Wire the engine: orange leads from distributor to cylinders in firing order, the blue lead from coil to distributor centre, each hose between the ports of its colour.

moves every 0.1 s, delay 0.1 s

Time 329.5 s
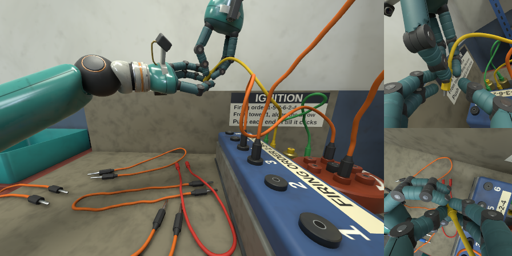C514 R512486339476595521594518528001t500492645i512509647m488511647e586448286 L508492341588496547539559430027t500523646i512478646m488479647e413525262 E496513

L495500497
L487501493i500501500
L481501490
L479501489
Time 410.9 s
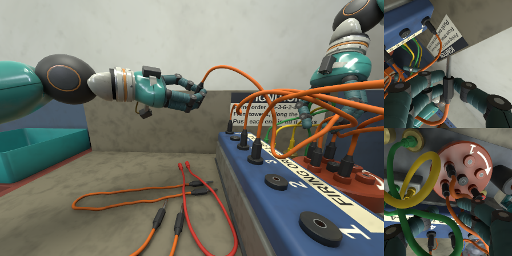C514 R572517319472595484524491403027t500478646i512521647m488522646e622453262 L502500333585506553464433565009t500514645i512487646m488489646e395514258 E496513

Ri500499499
hold
hold
Ri500501500m500500499
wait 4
Ri500500501
Rt500491500i500510501m500509500
Rt500487500i500516500m500516500
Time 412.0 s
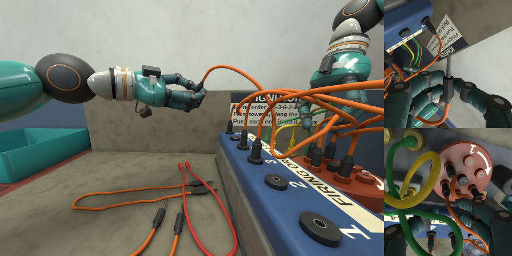C514 R572517319472595484524491403027t500478646i512521646m488521646e622453262 L502500333585506553464433565009t500514645i512487646m488489646e395514258 E496513

Ri500517500m500517500
Ri500514499m500508500
Rt500497500i500505500m500501500
Ri500498500
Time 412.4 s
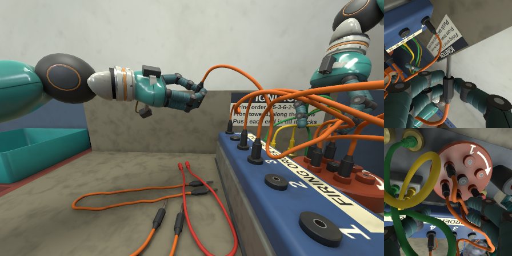C514 R572517319472595484524491403054t500466646i512537647m488537647e622453262 L502500333585506553464433565009t500514645i512487646m488489646e395514258 E496513

R502499501t500499499i500495500m500498500
R505496502
R508493503i500497500m500499500
R509491504
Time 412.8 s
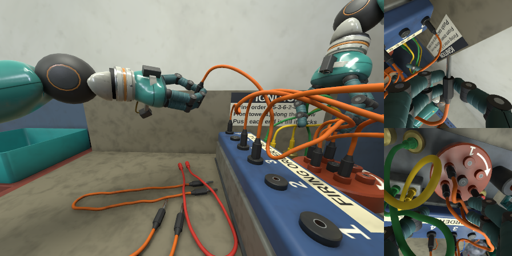C514 R573516320472595484525491403054t500464645i512536647m488535647e622453262 L502500333585506553464433565009t500514645i512487646m488489646e395514258 E496513

R507488503502501498500
R504484502505501495500
R502481500507501494500t500500501
R501480500508501493500
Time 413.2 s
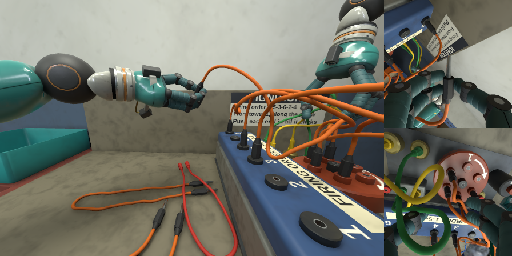C514 R576511321475596488523494403053t500464645i512534647m488534647e623451261 L502500333585506553464433565009t500514645i512487646m488489646e395514258 E496513

R500478500508501493500t500501501
R499475500506501492500
R498473500504501491500t500501500
R496471500502500490500e488484507
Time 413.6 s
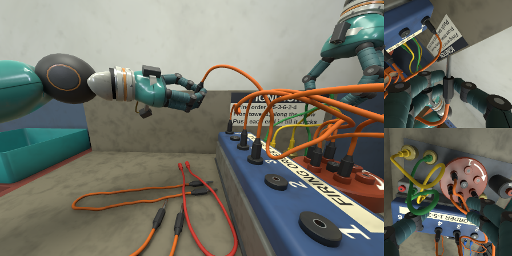C514 R577500322487599499521502402053t500465646i512534647m488534647e622446258 L502500333585506553464433565009t500514645i512487646m488489646e395514258 E496513

R496474501500500491500
R497479501499500493500
R498488500499500495500
hold
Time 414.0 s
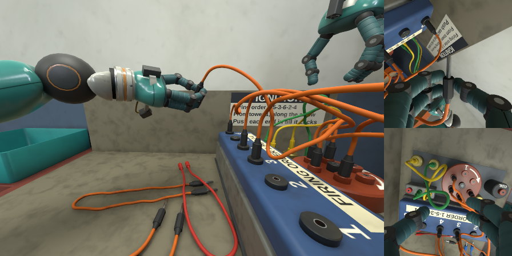C514 R576491322498600500522500402052t500465646i512534647m488534647e619442261 L502500333585506553464433565009t500514645i512487646m488489646e395514258 E496513

hold
hold
R500500500
R499499501t500505500i500496500m500496500
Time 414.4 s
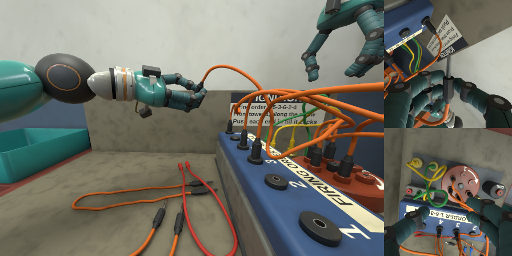C514 R575489322500600500522499402052t500465646i512534647m488534647e618441261 L502500333585506553464433565009t500514645i512487646m488489646e395514258 E496513

R494495503500496500500t500513500i500488500m500488500
R487489507500490500500i500488500m500488500
R477481512501482500500t500507498i500495499m500494499
R467474517501474500500t500503500i500498500m500497500
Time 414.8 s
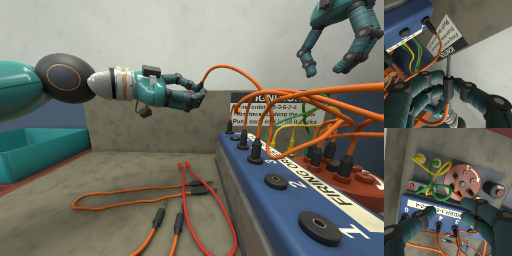C514 R571486324500600500532499405032t500476646i512524647m488525647e615440263 L502500333585506553464433565009t500514645i512487646m488489646e395514258 E496513

R457471520500467500500t500506498i500496499m500496499
R449472521500462500500t500514496i500489497m500489497 Lt500487494i500509496m500509496
R445478519501460500500t500503500i500498500m500497500
R444484517501460500500t500496502m500501501e449493522
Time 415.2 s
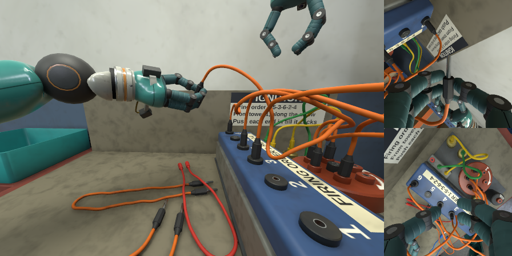C514 R552474332500600500574500432017t500484643i512518645m488518645e599437275 L502500333584506553464433565009t500514645i512487646m488488646e395514258 E496513

R445491513502459500500e452495518
R446495510504459501500t500495501e459498513
R447501505508460501500
R450505501512461501500
